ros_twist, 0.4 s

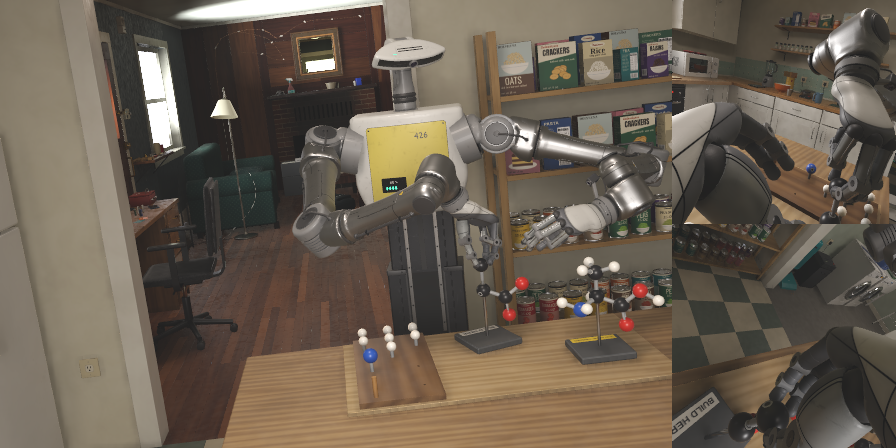R 493 171 204, 15 7 -99, -69 72 -5, 20, tips 16 33 134, 26 71 136, 7 67 135, -11 46 60. L 504 291 236, -20 -77 -60, -83 46 -31, 47, tips 13 -19 134, 25 -82 135, 7 -83 135, -11 -44 71. Base. Camera 2174 164 648, -97 -18 -19, -16 98 -12

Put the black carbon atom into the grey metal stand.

right_twist: {linear: {x: -0.001, y: -0.001, z: -0.009}, angular: {x: 0.00, y: 0.00, z: 0.00}}
right_gripper: {position: 0.005}
right_thumb: {thumb_x: 0.000, thumb_y: 0.000, thumb_z: 0.000}
right_index: {index_x: 0.000, index_y: 0.000, index_z: 0.000}
right_middle: {middle_x: 0.000, middle_y: 0.000, middle_z: 0.000}
right_ring: {ring_x: 0.000, ring_y: 0.000, ring_z: 0.000}
left_twist: {linear: {x: 0.000, y: 0.000, z: 0.000}, angular: {x: 0.00, y: 0.00, z: 0.00}}
left_gripper: {position: 0.047}
left_thumb: {thumb_x: 0.000, thumb_y: 0.000, thumb_z: 0.000}
left_index: {index_x: 0.000, index_y: 0.000, index_z: 0.000}
left_middle: {middle_x: 0.000, middle_y: 0.000, middle_z: 0.000}
left_ring: {ring_x: 0.000, ring_y: 0.000, ring_z: 0.000}
cmd_vel: {linear: {x: 0.000, y: 0.000}, angular: {z: 0.000}}
